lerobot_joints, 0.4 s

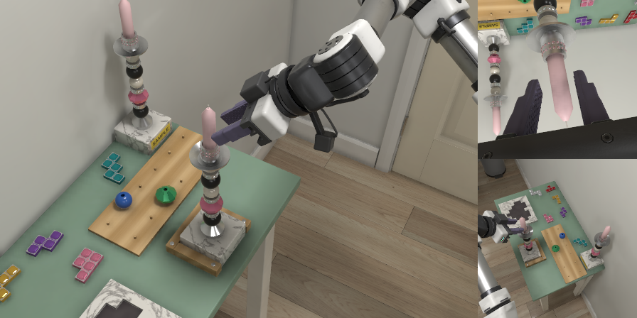R joints 37 110 -65 120 -106 92 -102, 715 197 319, 71 8 -70, -12 99 0, 36. Torso joints 562. Camera 447 782 977, 26 -61 -75, -92 -40 1
{"j1.pos": 36.7, "j2.pos": 109.5, "j3.pos": -65.4, "j4.pos": 120.0, "j5.pos": -105.6, "j6.pos": 92.3, "j7.pos": -101.6, "grip.pos": 32, "t1.pos": 562.3}

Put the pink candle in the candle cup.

{"j1.pos": 37.5, "j2.pos": 112.6, "j3.pos": -59.5, "j4.pos": 120.5, "j5.pos": -99.7, "j6.pos": 95.9, "j7.pos": -101.3, "grip.pos": 32, "t1.pos": 562.3}
